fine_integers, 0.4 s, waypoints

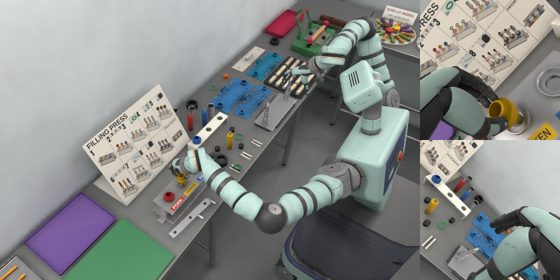R 405 11 344, 0 0 -100, 100 0 0, 81, tips 13 -10 103, 18 89 104, 3 90 105. L 596 474 140, 0 -1 -100, -100 0 0, 25, tips 13 -22 104, 18 -58 105, 3 -60 105. Base. Camera 60 1016 1181, 40 -53 -75, -80 -60 0
40516,1064,34409,-22201,-22215,49,8060,1259,-1032,10331,1784,8896,10429,338,8961,10529,59587,47419,14044,22137,-22136,115,2476,1276,-2170,10409,1781,-5842,10510,328,-5971,10497,0,0,0

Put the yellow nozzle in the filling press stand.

40551,970,34389,-22202,-22212,34,8060,1258,-1031,10331,1784,8896,10429,337,8961,10529,59587,47419,11244,22301,-22087,42,998,1374,-3205,10144,1743,-5123,10330,336,-5677,10355,1,0,0
